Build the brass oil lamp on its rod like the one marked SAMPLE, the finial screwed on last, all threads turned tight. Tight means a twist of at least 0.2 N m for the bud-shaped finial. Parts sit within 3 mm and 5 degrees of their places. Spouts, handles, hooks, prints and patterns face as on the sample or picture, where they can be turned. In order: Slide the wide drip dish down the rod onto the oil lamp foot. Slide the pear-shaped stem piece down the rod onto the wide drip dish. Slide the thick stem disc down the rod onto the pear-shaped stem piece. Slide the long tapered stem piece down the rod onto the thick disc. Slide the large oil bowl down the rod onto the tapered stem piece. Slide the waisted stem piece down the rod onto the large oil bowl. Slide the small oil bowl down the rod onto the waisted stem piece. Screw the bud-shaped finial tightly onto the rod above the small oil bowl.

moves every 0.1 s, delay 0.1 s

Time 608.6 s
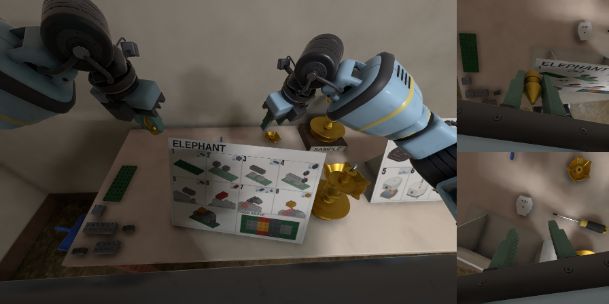C549 R530586349484594531589500546046e600564295 L453572329507596526597500476025e386547283 E497549

hold
hold
hold
hold
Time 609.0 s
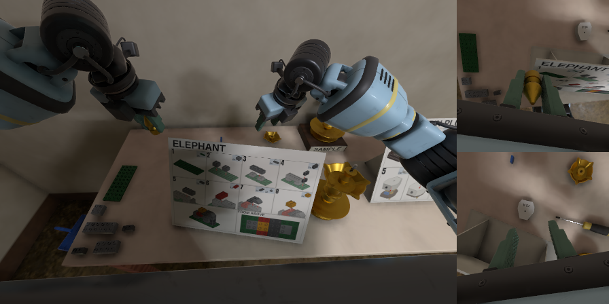C549 R528588351485593532590500545046e598564296 L453572329507596526597500476025e386547283 E497549

B500499500
B501496501
B501492501
B502487502
B503482502
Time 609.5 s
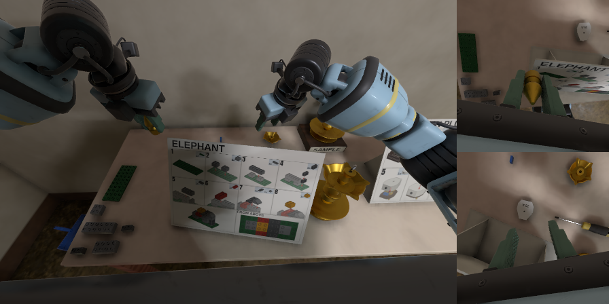C549 R528588351485593532589499545046e599564296 L453572329507596526597500476025e386547283 E497549

B504478503
B504475504
B504472504
B505469504
